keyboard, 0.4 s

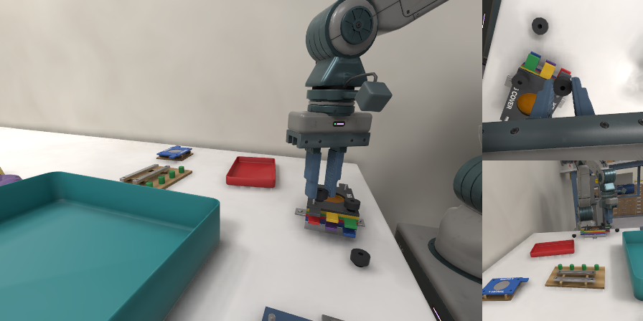R 130 143 340, 1 100 0, -97 1 -22, 23. Base. Camera 231, 1 28 96, 100 -2 0

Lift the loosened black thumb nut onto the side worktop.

> a4 f38 s36 e44 x6
